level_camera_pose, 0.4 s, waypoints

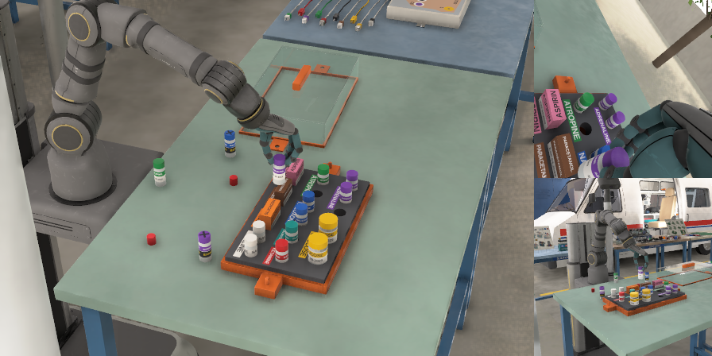R 17 972 1441, -1 100 1, 98 1 20, 16, tips 13 24 105, 18 53 105, 4 53 106. Camera 1120, 0 58 82, 100 1 0
R504743610499600501598501520016t500500500i500500500m500500500

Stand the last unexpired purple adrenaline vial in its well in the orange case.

R531747606500600500599500486001t501519494i499490496m500491496
